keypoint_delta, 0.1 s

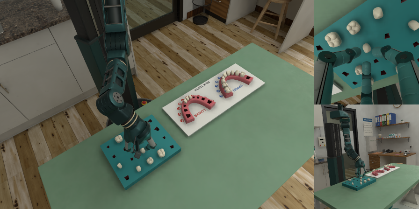R -108 700 354, 1 100 0, -91 0 41, 25, tips 0 -21 152, 18 10 152, -18 10 152. Base. Camera 776, -5 78 62, 100 7 0

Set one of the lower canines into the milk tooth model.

R500519500504500498496500502i500501500m500501500 B500500500
